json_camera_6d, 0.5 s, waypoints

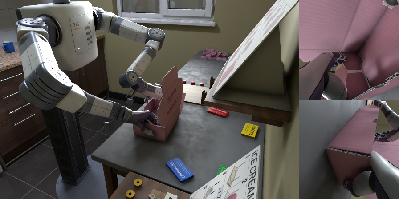R 19 147 933, 71 71 -3, 43 -40 81, 6, tips 14 38 124, 21 58 125, 4 58 125, -13 58 121, -27 57 110. L 48 17 1106, 23 46 86, -96 -5 29, 96, tips 15 20 119, 21 -113 120, 0 -115 120, -13 -115 117, -28 -112 97. Base. Camera 602, -2 -88 -47
{"right": {"position": [0.019, 0.147, 0.933], "rotation": [-0.563, 0.586, 0.583, 0.426, -0.398, 0.812], "gripper": 0.006, "thumb": [0.014, 0.038, 0.124], "index": [0.021, 0.058, 0.125], "middle": [0.004, 0.058, 0.125], "ring": [-0.013, 0.058, 0.121], "little": [-0.027, 0.057, 0.110]}, "left": {"position": [0.048, 0.017, 1.106], "rotation": [-0.172, 0.886, -0.431, -0.957, -0.046, 0.287], "gripper": 0.096, "thumb": [0.015, 0.020, 0.119], "index": [0.021, -0.113, 0.120], "middle": [0.000, -0.115, 0.120], "ring": [-0.013, -0.115, 0.117], "little": [-0.028, -0.112, 0.097]}, "base": [0.000, 0.000, 0.000]}

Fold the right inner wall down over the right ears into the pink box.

{"right": {"position": [0.020, 0.150, 0.933], "rotation": [-0.561, 0.588, 0.583, 0.425, -0.400, 0.812], "gripper": 0.000, "thumb": [0.016, 0.046, 0.121], "index": [0.021, 0.053, 0.123], "middle": [0.004, 0.054, 0.123], "ring": [-0.012, 0.058, 0.121], "little": [-0.027, 0.056, 0.109]}, "left": {"position": [0.048, 0.013, 1.106], "rotation": [-0.190, 0.883, -0.429, -0.961, -0.079, 0.263], "gripper": 0.096, "thumb": [0.015, 0.020, 0.119], "index": [0.021, -0.113, 0.119], "middle": [0.009, -0.113, 0.123], "ring": [-0.013, -0.115, 0.117], "little": [-0.028, -0.112, 0.097]}, "base": [0.000, 0.000, 0.000]}
